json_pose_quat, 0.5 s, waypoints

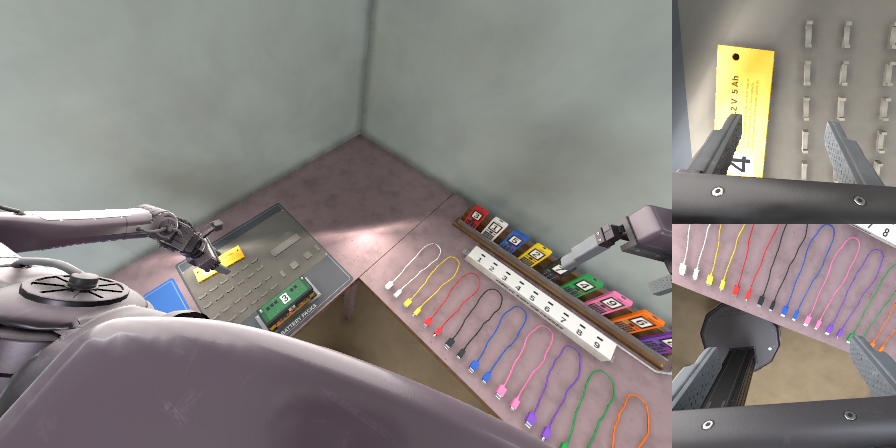R 417 -323 1256, 0 0 -100, 0 -100 0, 110. L 336 508 874, 17 -12 -98, -54 -84 1, 70. Base. Head 20 54. Camera 122 26 1609, 54 20 -81, 34 -94 0
{"right": {"position": [0.417, -0.323, 1.256], "rotation": [0.000, 1.000, 0.000, -0.001], "gripper": 0.110}, "left": {"position": [0.336, 0.508, 0.874], "rotation": [0.032, 0.955, -0.277, 0.099], "gripper": 0.070}, "base": [0.000, 0.000, 0.000], "head": [0.351, 0.950]}

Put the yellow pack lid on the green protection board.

{"right": {"position": [0.418, -0.323, 1.256]}, "left": {"position": [0.343, 0.556, 0.842], "rotation": [0.038, 0.950, -0.283, 0.124]}}
